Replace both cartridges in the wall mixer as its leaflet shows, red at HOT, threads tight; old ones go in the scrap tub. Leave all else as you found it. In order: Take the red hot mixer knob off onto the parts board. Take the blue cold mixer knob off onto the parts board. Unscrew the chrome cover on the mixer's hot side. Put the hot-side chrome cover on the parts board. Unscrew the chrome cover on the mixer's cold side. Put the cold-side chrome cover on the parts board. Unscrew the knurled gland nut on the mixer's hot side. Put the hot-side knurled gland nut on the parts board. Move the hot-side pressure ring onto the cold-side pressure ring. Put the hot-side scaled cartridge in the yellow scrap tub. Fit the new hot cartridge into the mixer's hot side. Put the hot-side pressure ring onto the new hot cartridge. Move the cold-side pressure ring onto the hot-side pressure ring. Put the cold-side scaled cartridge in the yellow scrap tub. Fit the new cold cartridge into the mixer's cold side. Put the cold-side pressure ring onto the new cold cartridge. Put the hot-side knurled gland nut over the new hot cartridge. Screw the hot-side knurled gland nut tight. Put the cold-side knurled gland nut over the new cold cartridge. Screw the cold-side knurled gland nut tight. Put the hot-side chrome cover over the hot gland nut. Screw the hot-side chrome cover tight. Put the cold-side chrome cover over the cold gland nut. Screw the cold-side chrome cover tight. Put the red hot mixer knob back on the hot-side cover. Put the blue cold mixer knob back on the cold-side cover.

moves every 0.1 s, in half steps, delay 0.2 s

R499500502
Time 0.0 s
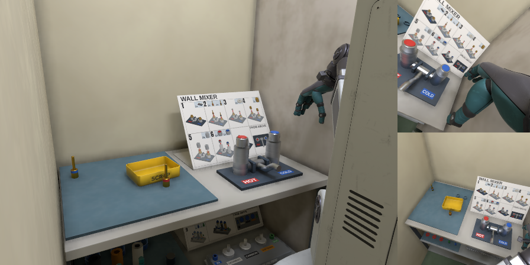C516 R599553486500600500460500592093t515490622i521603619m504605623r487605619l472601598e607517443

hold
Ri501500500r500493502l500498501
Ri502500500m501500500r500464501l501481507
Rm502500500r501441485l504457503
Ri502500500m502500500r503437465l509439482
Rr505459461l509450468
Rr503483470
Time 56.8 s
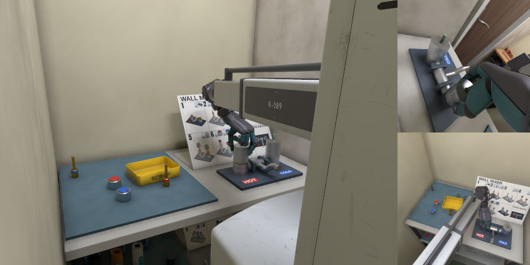C516 R542584482500600500587500451049t515514622i524577623m507578623r492530573l484531563e522532468

R498498503500464500500
R496500502500442500500r500499496l500500498
R496500502500420500500m499489497r500499496l500501498
R496500502501400498500
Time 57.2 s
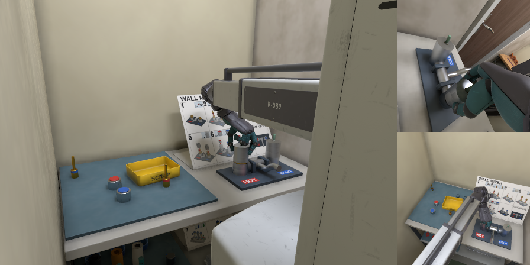C516 R542584482500600500593500464049t515514622i524577623m507578623r492528569l484530559e522532465

R496500500503388499500
R496498500502384501500t500514497r500501498
R497498498502384501500
R497500498503386499500
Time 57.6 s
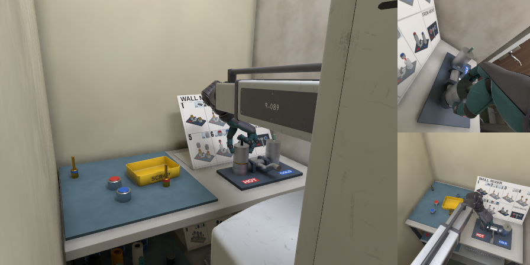C516 R542584482500600499592501540048t516514622i524578623m505578623r492528566l483531557e527531442

R498498496503386499500r500501498
R498498496502388501500
R499498497502392501500
R501498498502394501500
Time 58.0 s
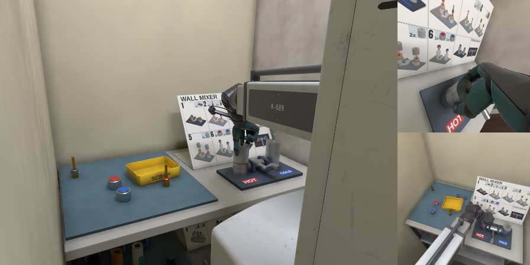C516 R541584482500600499542501591048t515515622i524578623m505578623r492528565l483531557e538531432

R503498499502394501500
R503500499501392503500
R503498499501392503500
R504496500501402503500
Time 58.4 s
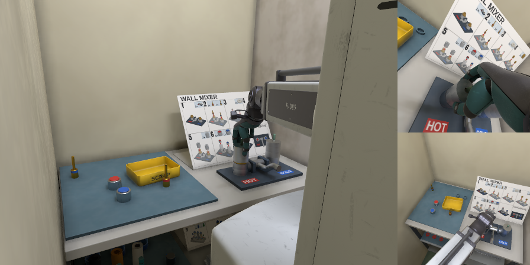C516 R541584482502600500458501591048t515515622i524578623m505578623r492529564l483531557e558531435

R503496502501422503500
R502494501499444502500
R500494500497466501500
R502496501497484501500
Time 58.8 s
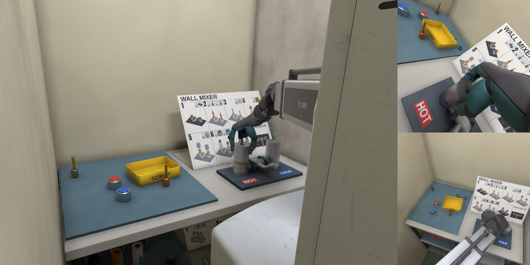C516 R542583481501600501414500552048t515515622i524577623m505578623r492529564l483531557e566531445

hold
hold
R499500502
R499496502
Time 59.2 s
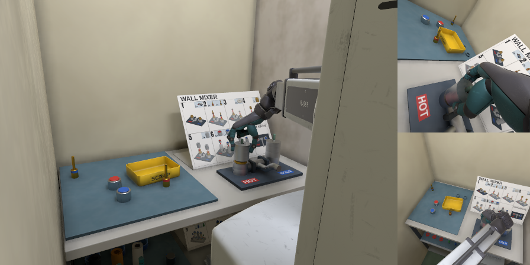C516 R542582481500600500407500538048t515515622i524577623m505578623r492529564l483531557e567530449

R499480502t499513498m501489498
R499462502
R500450500
R500446500
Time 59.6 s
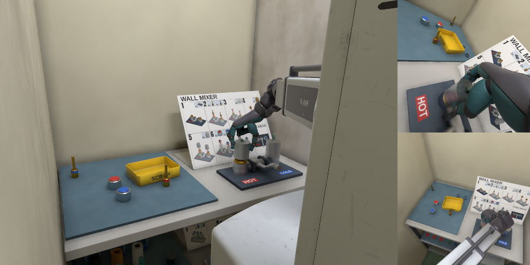C516 R542578481500600500407500538048t514514622i524577623m506577623r492529564l483531557e567527450

R499442502500502500500
R499442502500504500500
R497442501500504500500t501515497
R489448495500504500500
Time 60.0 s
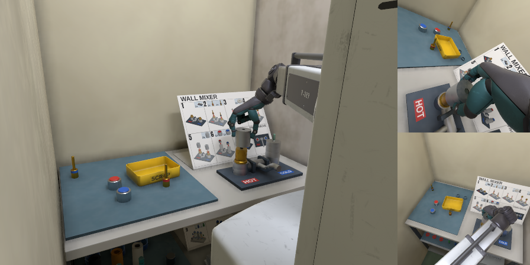C516 R542568481500600500408500539048t514513622i524576623m506577623r492529564l483531557e567519449

R463462487500504500500
R438480475499504502500
R415500466499506502500
R405514460
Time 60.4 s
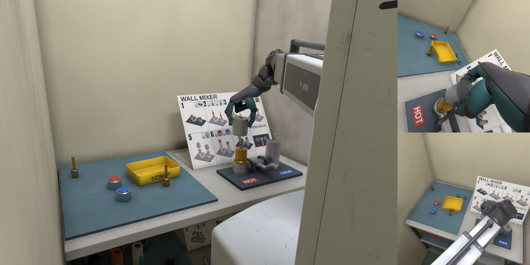C516 R537558479500600500409500542048t514513622i524576623m506577623r492529564l483531557e564510447

R400522460500504500500
R400524460500504500500
R399526458500504500500t502515497
R399524458501504503500
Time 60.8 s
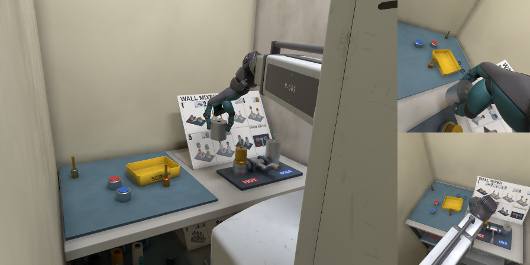C516 R514562470501600500411501545048t514513622i524576623m506577623r492529564l483531557e544513436

R400524460501504503500
R401524458499504502500
R403526459500504500500
R402526461500504500500
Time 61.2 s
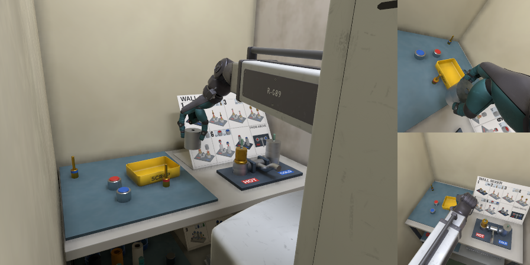C516 R495566462500600500412500547048t515513622i524576623m506577623r492529564l483531557e531516430

R400524460501504503500
R400524460501504503500
R400524460499504502500
R402524461499504502500
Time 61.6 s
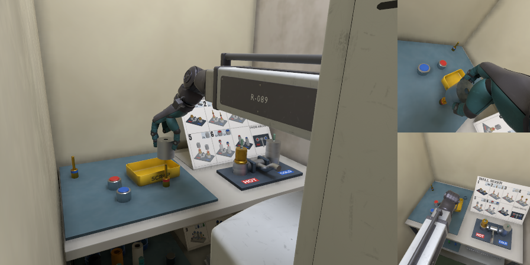C516 R472572452501600500414500551048t515513622i524576623m506577623r492529564l483531557e510522420

R400524460501504503500
R402526461501504503500
R402524461500504500500
R402524461500504500500
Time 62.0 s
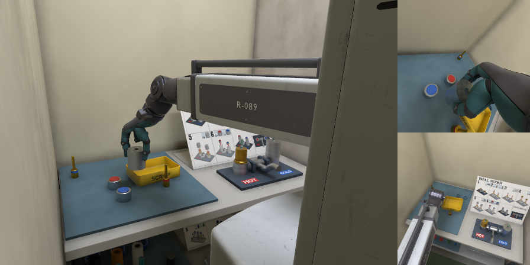C516 R453577445500600500415500553048t515513622i524576623m506577623r492529564l483531557e496525414

R403526459499504502500
R407532461499504502500
R418542468499504502500
R436550474499504502500
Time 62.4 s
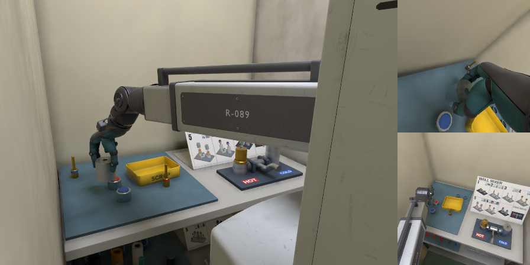C516 R432583436501600500417501556048t515513622i524576623m506577623r492529564l483531557e478529408

R465554485501504503500
R489550495
R499536502500502500500
R501522503
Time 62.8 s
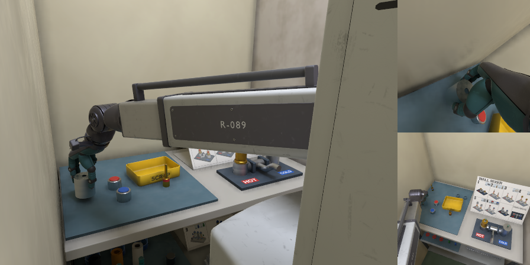C516 R421594431500600500419500558048t515513622i524576623m506577623r492529564l483531557e465540403

R502510501
R503504502
hold
hold
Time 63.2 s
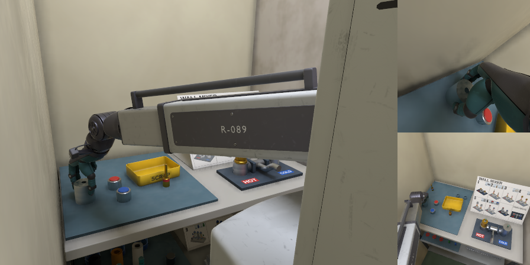C516 R420597431500600500419500559048t515514622i524577623m506577623r492529564l483531557e464542403

Rt501510499i499494500m500493499
R502500504t500502500i500499500m500498500r500500499
Rt500499500i500501500m500501500r499500500
Rr499500500
Rt500499500i500501500m500501500r500500499
R502498501m500501500r500500499
R502482501t500496500i500504500m500504500
R502460501t500493499i499509499m500509499r500500503l500499504
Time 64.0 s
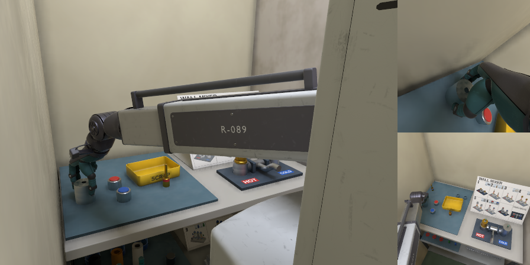C516 R421597431500600500419500558052t515512622i525579623m506579624r492529565l483531557e465542403

R505442503500508500500t500495500i499507500m500507500r500501507l500500505
R512436507500520500500t500499500r500501505l500501509
R532440517499530502500t500502500r499500503l500501506
R552454525500534500500r499501503l500500506
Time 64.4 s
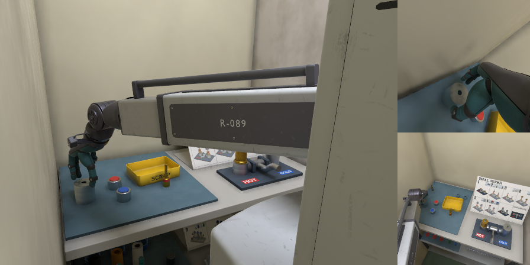C516 R421588431500600500421500562066t515506622i524587623m506587623r492529569l483531561e465536402

R565470531500538500500r499501503l500500505
R571480534500538500500m500499499r500501503
R573488534500538500500r500501503
R575490535501538498500r500501503l500501502
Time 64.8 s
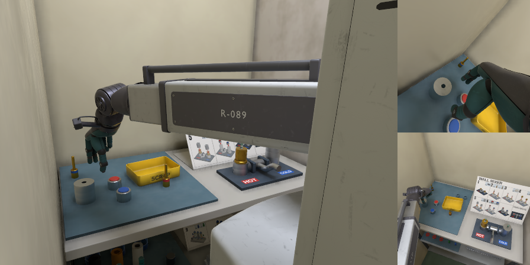C516 R434579437499600500442500582064t515508622i524587623m506587623r491531575l482531568e473527401

R574492536499540497500l500501502
R572492535499540497500l500501502
R572492535501538498500
R573492534501538498500
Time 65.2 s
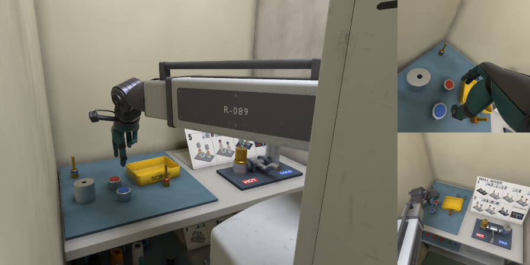C516 R449577444500600500468500595063t515508622i524586623m506586623r491532578l482532570e481525402

R575490535500538500500
R574490536500538500500
R574492536499538497500
R574492536499538497500
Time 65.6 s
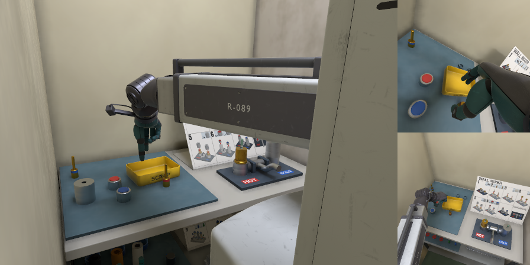C516 R465574451499600500494500600063t515508622i524586623m506586623r491532578l482532570e488524405

R575492535501540498500
R575492535500540500500
R574492536498538499500
R574492536499538497500
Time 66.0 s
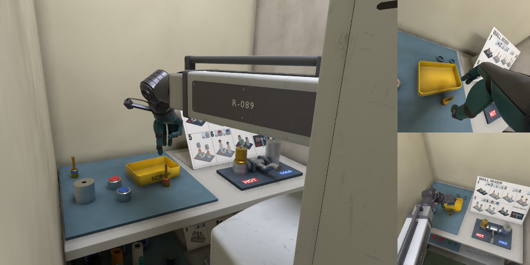C516 R480573457499600500523500597063t515508622i524586623m506586623r491532578l482532570e494522410

R572492535501538498500
R572492535500538500500
R574492536498538499500
R574492536499540497500
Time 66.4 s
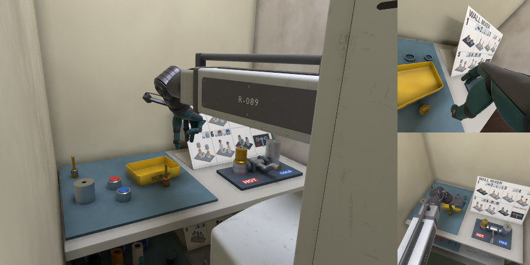C516 R495571464499600500548500588063t515508622i524586623m506586623r491532578l482532570e500520417

R572492535499540497500
R572492535501538498500
R574492536500538500500
R574490536498538499500
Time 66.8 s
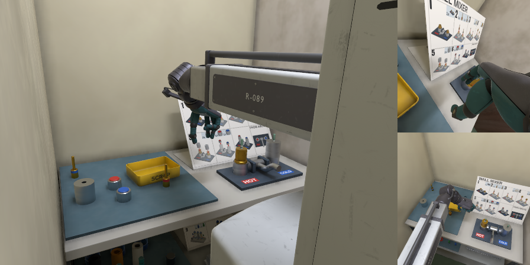C516 R511569471500600500571500570063t515508622i524586623m506586623r491532578l482532570e506519427

R572490535498538499500
R573492534499538497500
R573492534501538498500
R572492535501538498500
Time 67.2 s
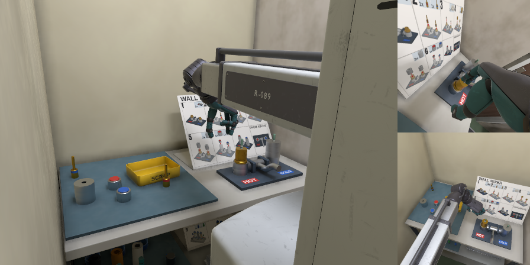C516 R526566478499600500588501548063t515508622i524586623m506586623r491532578l482532570e514517438

R572490535498538499500
R572490535498538499500
R572492535500538500500
R573492534501538498500
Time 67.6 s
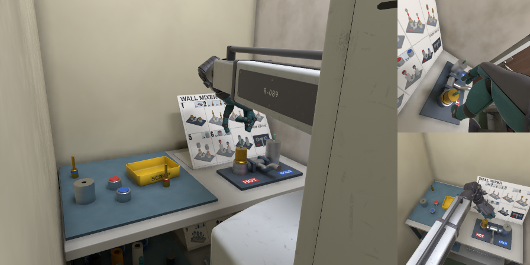C516 R542564485499600500598501522063t515508622i524586623m506586623r491532578l482532570e523515451

R572490533499538497500
R571490534498538499500
R572492535500538500500
R572496535500538500500
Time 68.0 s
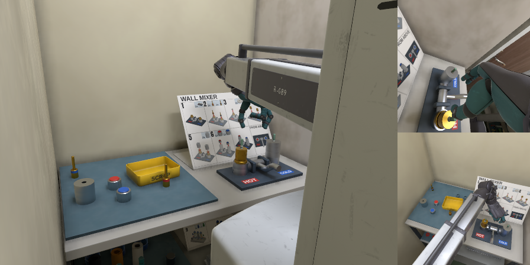C516 R557562491500600500600500494063t515508622i524586623m506586623r491532578l482532570e534513465

R571504534501538498500
R565514531501536498500
R547526522500532500500
R528532512500524500500
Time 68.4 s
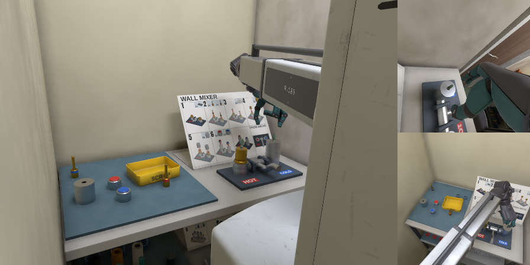C516 R572563498500600500594500467063t515508622i524586623m506586623r491532578l482532570e546514479

R510522506498514499500
R503508502
hold
hold
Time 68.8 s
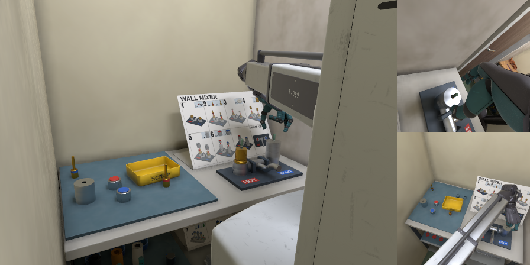C516 R575568500500600500590500456063t515508622i524586623m506586623r491532578l482532570e550518483

R499510502
R497522501
R498532499
R500538500
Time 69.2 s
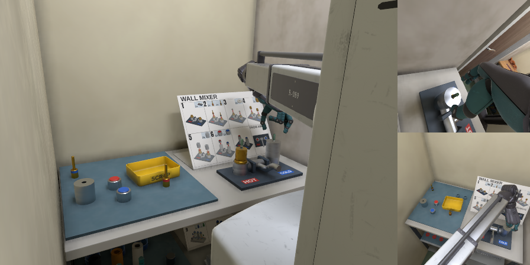C516 R575570500500600500590500456063t515508622i524586623m506586623r491532578l482532570e550520484

R500542500
R499542502t500502500i500501500m500498500
R499542502t500505500i500498500m500496500
R500536500
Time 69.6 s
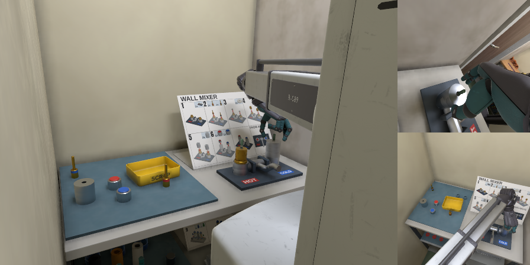C516 R575578499500600500590500456063t515508622i524587623m506586623r491532578l482532570e550527484

R500528500
R502520501i500498500
Ri500498500
R499502502t500505500m500496500r500499499l501500500
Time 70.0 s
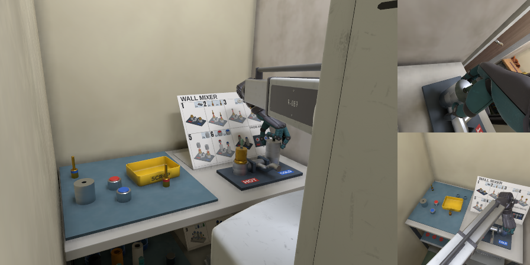C516 R575584499500600500590500456056t515513622i524584623m506583623r491532578l482532570e550532484

Rt501516497i500493500m500490498r500499496l501500497
R500500500t502529492i499486499m499483496l502499496
Rt504541484i498478497m499476493r500499496
Ri498481498r500499496l502499496
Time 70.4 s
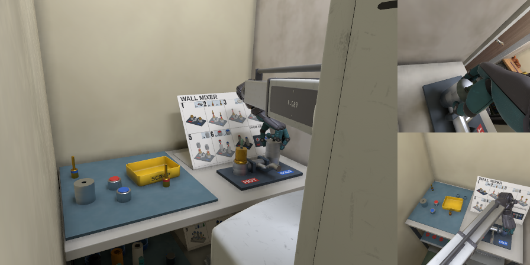C516 R575585500500600500590500456049t516516622i524580623m507580622r492531577l482532568e550533484

Rt504542483i498480497m499475492r500499496l501499496
Rr500499496
Rr500499496l501499496
R500500500500498500500r500499496
R500500500501494498500
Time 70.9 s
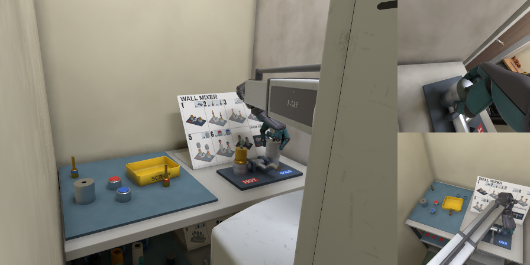C516 R575585500500600500590500456046t516517622i523578623m505579622r492530572l483530563e550533484

R500500500501484498500r500499496l500501498
R500500500500474500500
R500500500498454499500t502542482r500500496
R499500502499432497500t499542483i499479497m501476493r500500497l500501499
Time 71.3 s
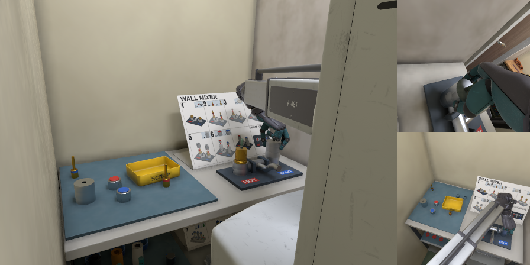C516 R575585499500600500593500463046t518517622i523578623m504578622r492528568l483530559e549532480

R499500502501414498500
R498500503500406500500t496542483r500500497
R499500502500402500500
R498500499503400499500
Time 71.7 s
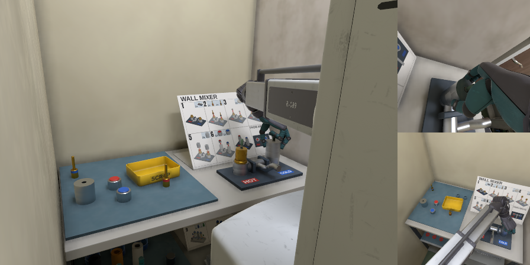C516 R575585499500600500599500513046t519517622i523579623m504578623r492528565l483531557e550532465

R498500499503400499500
R498500499502402501500
R501500498502402501500
R501500498502402501500i499480497m501474491l501500500
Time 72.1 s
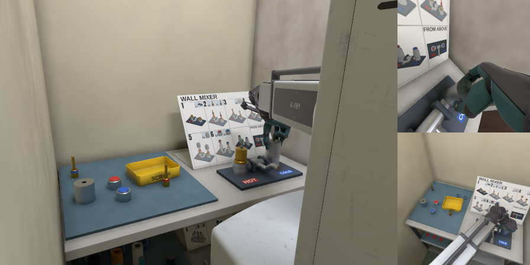C516 R575585499500600499565501576046t514517622i523578623m505579623r492528564l483531557e561532450

R501500498502402501500
R501500498501402503500
R503500499501402503500
R502500501501404503500
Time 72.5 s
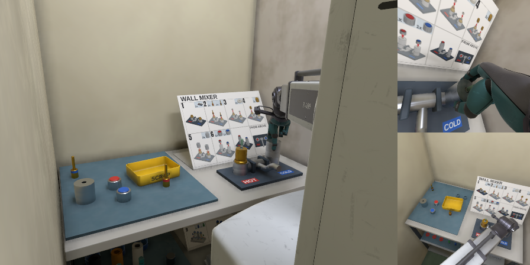C516 R575585499501600499509501600046t513518622i525578623m507580623r492528564l483531557e572532447

R502498501501410503500
R502498501500420504500t503532489i497485498m499480494
R501498503498442503500t501512498i499495500m499493499
R499498502499464502500t500499500i500501500m500501500r500500501
